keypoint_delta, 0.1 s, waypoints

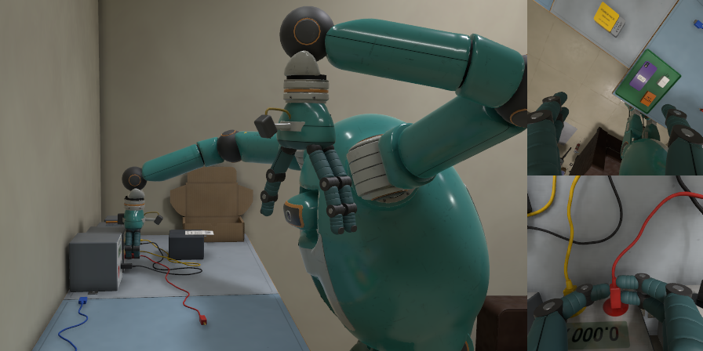R -375 429 1728, -2 100 0, 14 1 -99, 8, tips 0 -14 129, 12 9 129, -12 13 131. L 54 132 796, 0 100 0, -63 0 77, 126, tips 0 75 145, 12 -74 147, -12 -74 147. Base. Camera 1224, 0 10 99, 100 -1 0

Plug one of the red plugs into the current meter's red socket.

R501500500497499513500500488t500494501i500510503m500506499 L500500500502500500500499499 B500500501
